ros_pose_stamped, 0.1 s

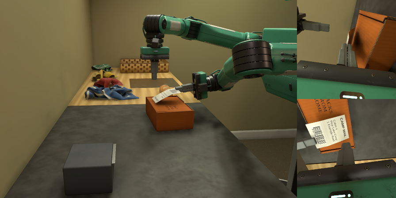R 693 -41 180, 0 1 -100, 100 1 0, 0. L 590 -31 123, 99 3 -14, -14 0 -99, 0. Base. Camera 886 962 382, -16 -95 -28, -99 16 0
right_pose: {position: {x: 0.6929, y: -0.0412, z: 0.1797}, orientation: {x: -0.702, y: -0.712, z: -0.003, w: 0.001}}
right_gripper: {position: 0.0000}
left_pose: {position: {x: 0.5903, y: -0.0308, z: 0.1231}, orientation: {x: -0.541, y: 0.526, z: -0.455, w: 0.474}}
left_gripper: {position: 0.0002}
base: {forward: 0.0000, left: 0.0000, turn_left: 0.000}

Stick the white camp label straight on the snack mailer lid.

right_pose: {position: {x: 0.6929, y: -0.0408, z: 0.1792}, orientation: {x: -0.702, y: -0.712, z: -0.002, w: 0.000}}
left_pose: {position: {x: 0.5904, y: -0.0412, z: 0.1169}, orientation: {x: -0.540, y: 0.526, z: -0.456, w: 0.472}}
left_gripper: {position: 0.0000}
base: {forward: 0.0001, left: 0.0000, turn_left: 0.000}
